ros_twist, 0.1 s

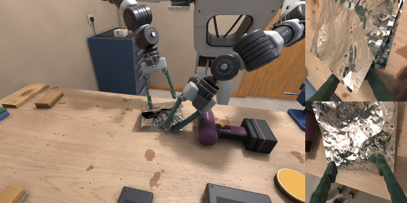R 532 -296 43, 31 32 -90, 34 -92 -21, 90. L 673 -238 23, 22 -55 -81, -7 82 -58, 15. Camera 1065 -215 391, -81 -19 -56, -22 98 -1

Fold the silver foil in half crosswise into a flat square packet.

right_twist: {linear: {x: -0.026, y: -0.014, z: -0.002}, angular: {x: 0.10, y: 0.00, z: 0.64}}
right_gripper: {position: 0.090}
left_twist: {linear: {x: 0.000, y: -0.001, z: 0.000}, angular: {x: 0.00, y: 0.00, z: 0.00}}
left_gripper: {position: 0.016}
